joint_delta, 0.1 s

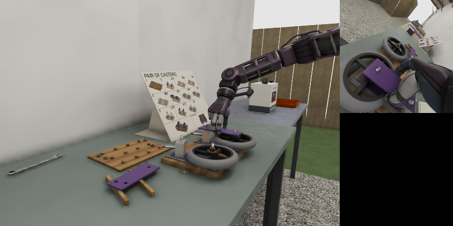R joints 63 80 -87 73 133 -57 -88, 417 -433 76, 1 -2 -100, 48 88 -1, 52, tips 12 5 105, 19 69 105, 5 69 105, -9 36 47, -18 35 43. Torso joints 706. Base. Camera 503 393 307, 11 -97 -21, -99 -12 1

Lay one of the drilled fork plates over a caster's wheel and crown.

R501500500500499499501511t501497500i500508500m500507500r500499503l500499503 B500500500
